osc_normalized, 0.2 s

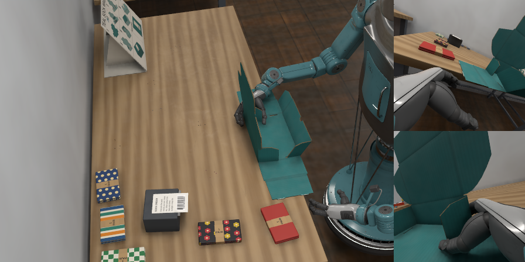R 575 -75 792, 10 87 -48, 98 0 20, 69, tips 27 5 124, 22 90 125, 4 87 125. L 407 303 760, 11 -91 -41, -98 -16 9, 88, tips 15 5 124, 21 -98 125, 4 -98 125. Base. Camera 892 1251 2119, -5 -71 -71, -99 14 -7

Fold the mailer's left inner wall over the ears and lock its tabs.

[0.000, 0.000, 0.000, 0.000, 0.000, 0.000, -0.42, 0.000, 0.000, 0.000, 0.000, 0.000, 0.000, 0.000, 0.000, 0.000, 0.028, -0.174, 0.056, -0.027, 0.006, 0.017, -0.83, 0.000, 0.000, 0.000, 0.000, 0.000, 0.000, 0.000, 0.000, 0.000, 0.000, 0.000, 0.000]
